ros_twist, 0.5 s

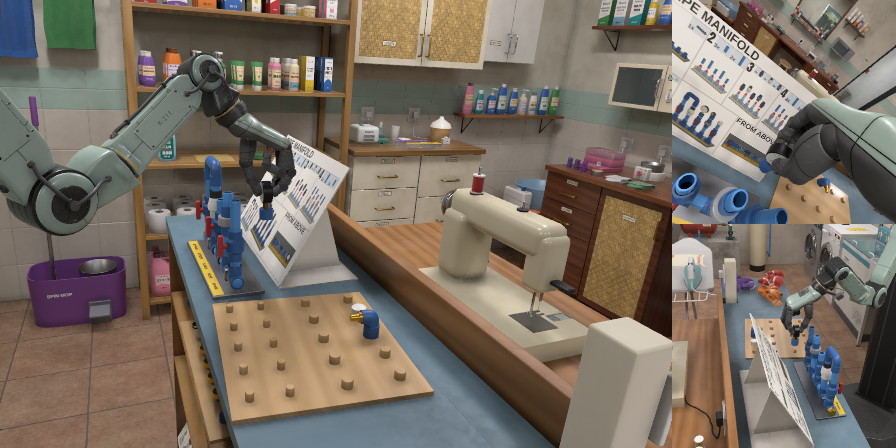R 700 -125 216, 4 -4 -100, 77 -64 5, 15, tips 19 37 148, 31 71 150, 8 71 150, -13 51 68. Camera -170 -747 500, 84 44 -32, 48 -88 6

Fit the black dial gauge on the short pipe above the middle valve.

twist: {linear: {x: -0.002, y: 0.194, z: 0.084}, angular: {x: 0.00, y: 0.00, z: 0.07}}
gripper: {position: 0.000}
thumb: {thumb_x: 0.000, thumb_y: 0.000, thumb_z: 0.000}
index: {index_x: 0.000, index_y: 0.000, index_z: 0.000}
middle: {middle_x: 0.000, middle_y: 0.000, middle_z: 0.000}
ring: {ring_x: 0.000, ring_y: 0.000, ring_z: 0.000}
